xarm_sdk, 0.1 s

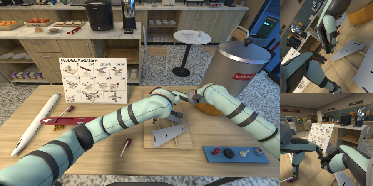R 452 -117 196, -31 67 -67, 91 42 0, 0, tips 12 36 103, 19 42 105, 3 41 105. L 430 -65 169, -3 8 -100, -100 2 3, 79, tips 13 6 104, 18 -85 105, 3 -85 105. Base. Head 0 42. Camera 105 -2 631, 70 0 -71, 0 -100 0
right.set_servo_cartesian([451.9, -116.6, 195.6, -179.9, -47.9, 114.7])
right.set_gripper_position(0)
right.move_thumb(12.2, 35.6, 103.4)
right.move_index(18.9, 42.2, 105.3)
right.move_middle(3.4, 40.8, 104.9)
left.set_servo_cartesian([429.8, -64.9, 169.0, 178.0, 4.4, -91.4])
left.set_gripper_position(834)
left.move_thumb(13.1, 6.4, 104.1)
left.move_index(18.0, -85.3, 104.9)
left.move_middle(3.4, -85.2, 105.4)
base.move(0.0, 0.0, 0.0)
head.move(0.0, 42.0)

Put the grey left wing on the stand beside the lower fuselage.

right.set_servo_cartesian([477.2, -117.7, 219.0, -179.9, -47.9, 114.7])
right.move_thumb(12.5, 38.2, 102.9)
right.move_index(17.9, 39.7, 104.7)
right.move_middle(3.1, 40.1, 104.9)
left.set_servo_cartesian([427.1, -74.1, 169.3, 177.9, 4.0, -89.9])
left.set_gripper_position(850)
left.move_thumb(13.1, 10.2, 103.7)
left.move_index(17.9, -87.8, 104.6)
left.move_middle(3.4, -89.0, 105.2)
